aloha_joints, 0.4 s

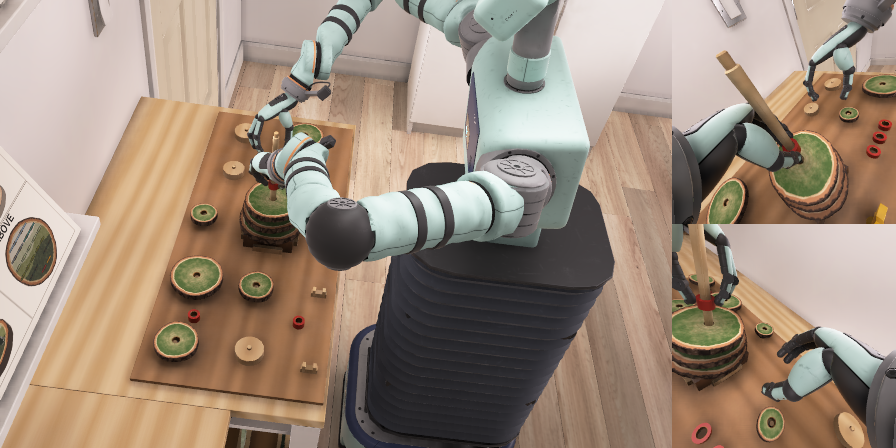R joints 75 69 -80 119 67 -42 84, 474 -106 124, -12 39 -91, 95 31 0, 41, tips 13 13 104, 20 66 105, 5 67 105. L joints 97 59 -96 121 64 -41 96, 455 31 156, -14 -32 -94, -90 43 -2, 18, tips 13 -23 105, 18 -55 105, 4 -53 105. Torso joints 243. Base. Camera 347 1019 1083, -2 -69 -72, -99 -8 10
[1.690, 1.028, -1.669, 2.105, 1.121, -0.724, 1.683, 0.23, 0.013, -0.023, 0.105, 0.018, -0.055, 0.105, 0.004, -0.053, 0.105, 1.318, 1.197, -1.395, 2.081, 1.164, -0.729, 1.474, 0.51, 0.013, 0.013, 0.104, 0.020, 0.066, 0.105, 0.005, 0.067, 0.105, 0.243, 0.000, 0.000, 0.000]

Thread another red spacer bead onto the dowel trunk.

[1.591, 0.994, -1.656, 2.080, 1.003, -0.728, 1.720, 0.19, 0.013, -0.025, 0.104, 0.018, -0.053, 0.105, 0.004, -0.053, 0.105, 1.317, 1.198, -1.395, 2.081, 1.164, -0.729, 1.474, 0.51, 0.013, 0.012, 0.104, 0.020, 0.066, 0.105, 0.005, 0.067, 0.105, 0.243, 0.000, 0.000, 0.000]
